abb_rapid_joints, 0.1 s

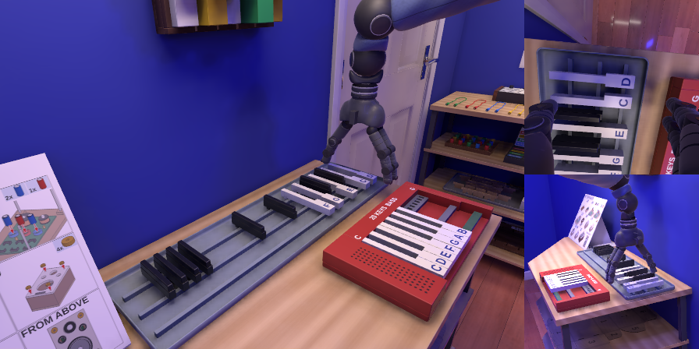R joints 116 38 -130 86 -68 22 -49, 865 -373 71, -1 1 -100, -100 -8 1, 152, tips 0 -92 177, 15 91 178, -15 91 178. Torso joints 576. Base. Camera 442 356 438, 66 -61 -43, -69 -72 -3
MoveAbsJ [116.2,38.2,-130.2,86.4,-68.0,21.8,-49.3], vmax, fine, tool0;
g_MoveTo 152.3;
Set_thumb [0.0,-92.4,176.8];
Set_index [15.2,90.8,177.7];
Set_middle [-15.2,90.5,177.8];
Set_torso [575.5];
Set_base [0.0,0.0,0.0];

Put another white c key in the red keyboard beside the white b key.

MoveAbsJ [114.4,36.1,-130.2,82.0,-67.4,22.2,-50.9], vmax, fine, tool0;
Set_thumb [0.0,-91.7,176.1];
Set_index [15.2,90.8,177.8];
Set_middle [-15.2,89.9,178.5];
Set_base [0.1,0.0,0.0];
